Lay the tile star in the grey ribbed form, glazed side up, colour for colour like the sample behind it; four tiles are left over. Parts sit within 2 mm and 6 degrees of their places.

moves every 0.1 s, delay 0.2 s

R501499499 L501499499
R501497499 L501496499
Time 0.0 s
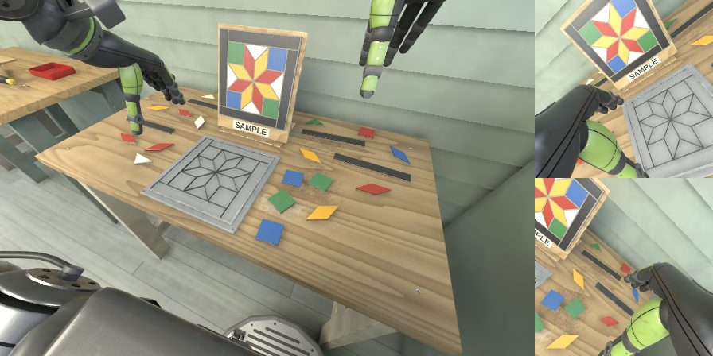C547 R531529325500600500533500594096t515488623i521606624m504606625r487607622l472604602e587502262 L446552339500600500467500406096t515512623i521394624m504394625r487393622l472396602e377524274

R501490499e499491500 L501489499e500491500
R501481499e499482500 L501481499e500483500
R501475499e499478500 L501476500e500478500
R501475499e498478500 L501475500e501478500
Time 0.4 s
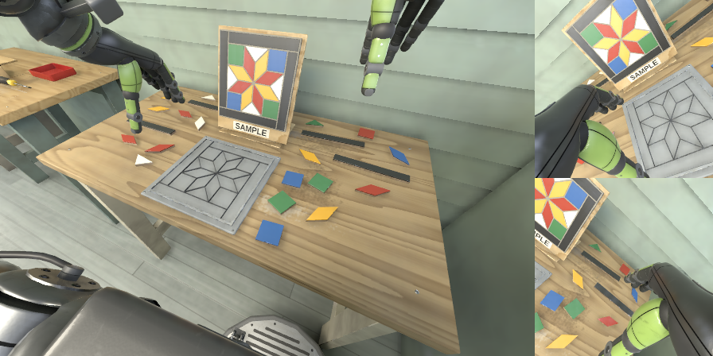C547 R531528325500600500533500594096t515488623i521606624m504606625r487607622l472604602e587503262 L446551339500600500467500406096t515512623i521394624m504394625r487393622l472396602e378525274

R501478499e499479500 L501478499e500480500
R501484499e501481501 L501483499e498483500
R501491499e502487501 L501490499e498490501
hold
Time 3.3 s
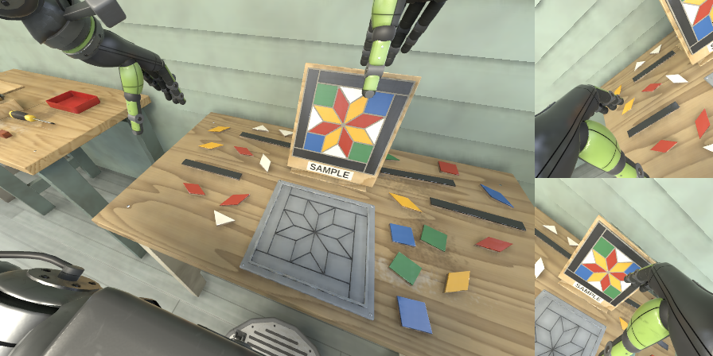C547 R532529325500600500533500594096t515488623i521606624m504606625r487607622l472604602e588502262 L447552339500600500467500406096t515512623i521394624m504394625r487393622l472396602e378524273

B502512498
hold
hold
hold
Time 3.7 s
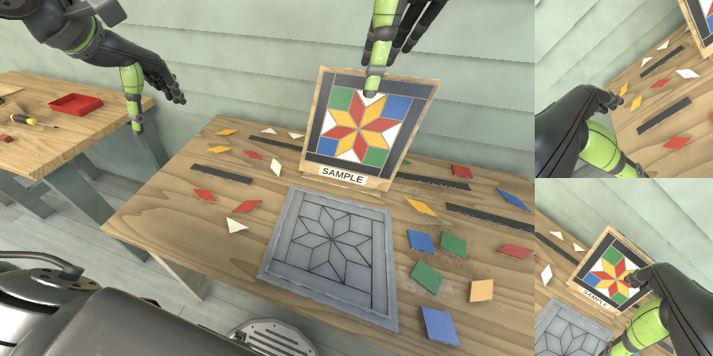C547 R532529325500600500533500594096t515488623i521606624m504606625r487607622l472604602e589502261 L447552339500600500467500406096t515512623i521394624m504394625r487393622l472396602e379524273

hold
hold
R499499500
Ri499500500m500493500r500499500 L501499499
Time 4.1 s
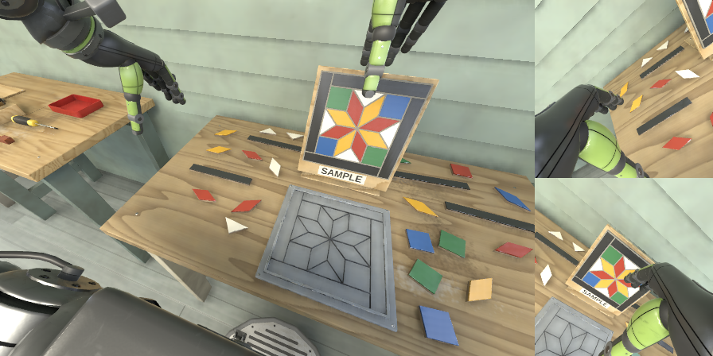C547 R532529325499600500533500594096t515488623i521606624m504606625r487607622l472604602e587502262 L446551339500600501467500406096t515512623i521394624m504394625r487393622l472396602e377524274

Ri497500500m500467494r500480501l501492504
Ri495500500m501444473r501448487l503463506
Ri495500500m502448456r502437457l507439486
Rm501471460r502457447l507445457
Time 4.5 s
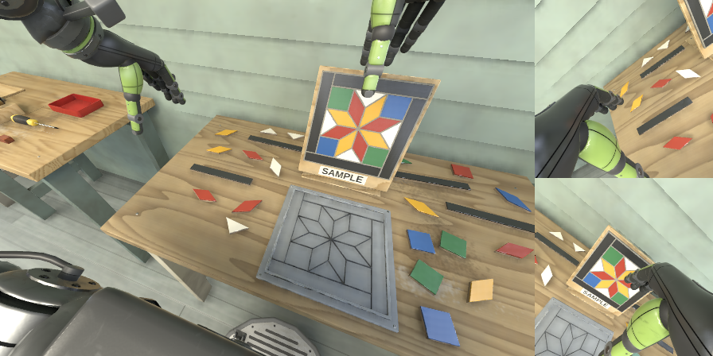C547 R532529325500600500533500594096t515488623i520606624m504595625r487602622l472603603e588502262 L446551339500600500467500406096t515512623i521394624m504394625r487393622l472396602e378524274

Rr502485460l505472453
Rm501498493r501498486l501496471
Rm501499494r500500498l500500493
Rr500500498l500500498
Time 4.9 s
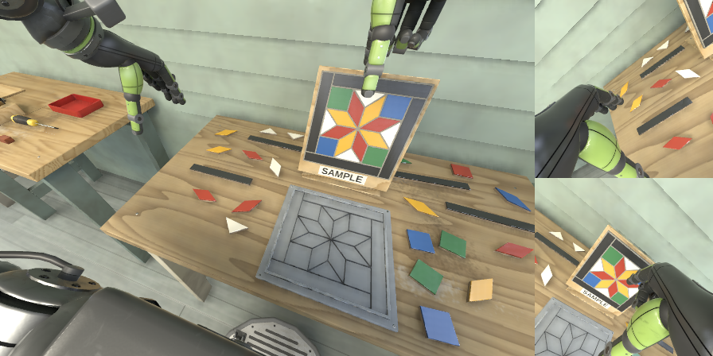C547 R532529325500600500533500594072t515488623i515605624m506544580r490540572l480538570e587502262 L446551339500600500467500406096t515512623i521394624m504394625r487393622l472396602e378524274

R499500498500500502500t500505502i500490502r500500496l500500498
R491502497499499508500t500512501i500483498
R481505495497498516500t500511501i500484497r500500498
R470506493495499525500t500511499i500487489
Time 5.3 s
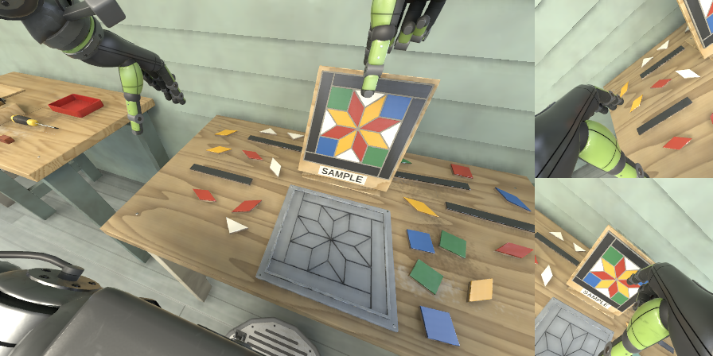C547 R531529325499600500533500594070t515488623i515603624m507543574r490540568l479538561e588502262 L446551339500600500467500406096t515512623i521394624m504394625r487393622l472396602e378524274

R462504491492499532500t500510494i501488485
R459498489490500536500t500512487i501490487
R459491487488502538500t500512484i500497493
R462483486485504539500t500510487i500498498
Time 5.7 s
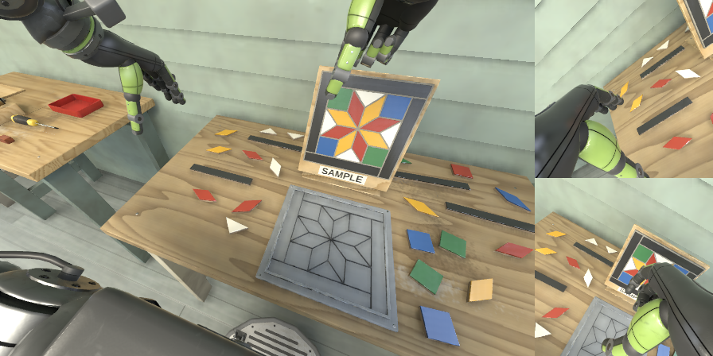C547 R517531322465593492528519594043t515504623i515581615m507543574r490540566l479539560e591508266 L446551339500600500467500406096t515512623i521394624m504394625r487393622l472396602e378524274

R467477487483505539500t499503498i500497499l500500499
R474472489482506538500t500502498i500498500e510521506
R480468491481507538500t501501499e510520504
R486464495479507536500t501502497i500501500e509520504
